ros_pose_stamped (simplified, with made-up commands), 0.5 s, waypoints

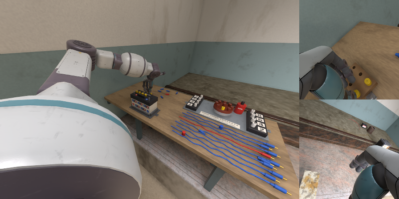R 805 -215 359, 0 0 -100, 100 -1 0, 119, tips 21 -14 152, 30 130 154, 6 130 155. L 472 897 70, 0 0 -100, 25 -97 0, 17, tips 21 -39 153, 34 -77 155, 9 -77 154. Base. Head 70 31. Camera 193 84 496, 29 80 -52, 94 -34 0
right_pose: {position: {x: 0.8046, y: -0.2151, z: 0.3591}, orientation: {x: -0.710, y: -0.704, z: -0.001, w: 0.001}}
right_gripper: {position: 0.1190}
right_thumb: {thumb_x: 0.0213, thumb_y: -0.0136, thumb_z: 0.1519}
right_index: {index_x: 0.0299, index_y: 0.1296, index_z: 0.1536}
right_middle: {middle_x: 0.0057, middle_y: 0.1303, middle_z: 0.1545}
left_pose: {position: {x: 0.4720, y: 0.8971, z: 0.0698}, orientation: {x: 0.992, y: 0.128, z: -0.002, w: 0.000}}
left_gripper: {position: 0.0172}
left_thumb: {thumb_x: 0.0212, thumb_y: -0.0391, thumb_z: 0.1532}
left_index: {index_x: 0.0341, index_y: -0.0766, index_z: 0.1549}
left_middle: {middle_x: 0.0092, middle_y: -0.0767, middle_z: 0.1544}
base: {forward: 0.0000, left: 0.0000, turn_left: 0.000}
head: {pan: 1.222, tilt: 0.544}

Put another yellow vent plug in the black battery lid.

right_pose: {position: {x: 0.8047, y: -0.2150, z: 0.3591}, orientation: {x: -0.710, y: -0.704, z: 0.000, w: 0.001}}
left_pose: {position: {x: 0.4721, y: 0.8969, z: 0.0356}, orientation: {x: 0.992, y: 0.128, z: 0.004, w: -0.002}}
left_gripper: {position: 0.0214}
left_thumb: {thumb_x: 0.0212, thumb_y: -0.0376, thumb_z: 0.1532}
left_index: {index_x: 0.0331, index_y: -0.0781, index_z: 0.1549}
left_middle: {middle_x: 0.0093, middle_y: -0.0797, middle_z: 0.1544}
